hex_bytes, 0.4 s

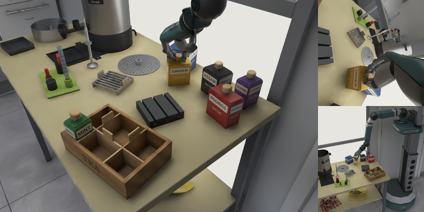R 54 367 710, 22 92 33, -82 -1 57, 17, tips 16 28 124, 24 58 125, 6 61 125. Camera 473, 0 62 79, 100 1 0

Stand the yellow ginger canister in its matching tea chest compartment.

800800800800800800A0B80172880680B8CA7F88008BF809
